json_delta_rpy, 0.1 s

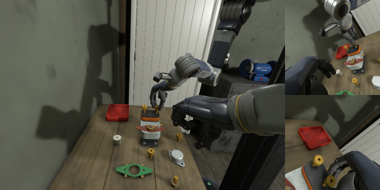R 427 -44 137, 1 0 -100, 48 -88 1, 21, tips 15 29 125, 24 64 126, 6 65 125, -10 41 66, -21 39 60. L 398 247 221, 16 -27 -95, -47 82 -31, 55, tips 15 -12 124, 24 -82 125, 6 -82 126, -10 -40 66, -21 -39 60. Base. Camera 534 518 430, -6 -92 -39, -100 4 6

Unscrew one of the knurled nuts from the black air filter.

{"right": {"position": {"x": 0.5, "y": 0.1, "z": 0.3}, "rotation": {"roll": 0.0, "pitch": -0.1, "yaw": 6.7}, "grip": 0.04, "thumb": {"thumb_x": 0.6, "thumb_y": 5.5, "thumb_z": -2.3}, "index": {"index_x": -0.2, "index_y": -2.5, "index_z": -1.2}, "middle": {"middle_x": 0.3, "middle_y": -2.3, "middle_z": -0.9}, "ring": {"ring_x": 0.0, "ring_y": 0.0, "ring_z": -1.6}, "little": {"little_x": 0.5, "little_y": 0.0, "little_z": -1.0}}, "left": {"grip": 0.58}}
